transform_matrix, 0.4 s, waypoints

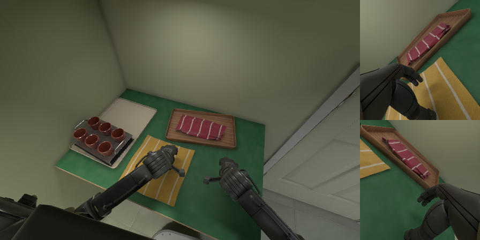R 412 -83 56, 4 0 -100, 100 1 4, 58, tips 13 4 104, 20 74 105, 5 75 105, -8 34 55, -18 33 50. L 414 127 55, 4 0 -100, -100 -1 -4, 58, tips 13 -3 105, 20 -74 105, 6 -74 105, -9 -34 55, -18 -33 49. Base. Head 14 50. Camera 126 19 684, 62 16 -76, 25 -97 0
right matrix: -0.007 0.999 0.035 0.412 1.000 0.007 0.000 -0.083 0.000 0.035 -0.999 0.056; gripper: 0.058; thumb: 0.013 0.004 0.104; index: 0.020 0.074 0.105; middle: 0.005 0.075 0.105; ring: -0.008 0.034 0.055; little: -0.018 0.033 0.050
left matrix: 0.009 -0.999 0.037 0.414 -1.000 -0.009 0.000 0.127 0.001 -0.037 -0.999 0.055; gripper: 0.058; thumb: 0.013 -0.003 0.105; index: 0.020 -0.074 0.105; middle: 0.006 -0.074 0.105; ring: -0.009 -0.034 0.055; little: -0.018 -0.033 0.049
base: 0.000 0.000 0.000
head: 0.251 0.869

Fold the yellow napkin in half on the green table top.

right matrix: -0.003 1.000 0.018 0.399 1.000 0.003 -0.003 -0.085 -0.003 0.018 -1.000 0.052; index: 0.020 0.075 0.105; little: -0.017 0.033 0.049
left matrix: 0.001 -1.000 0.022 0.399 -1.000 -0.001 -0.005 0.125 0.005 -0.022 -1.000 0.053; thumb: 0.013 -0.004 0.105; index: 0.020 -0.075 0.105; little: -0.018 -0.033 0.050
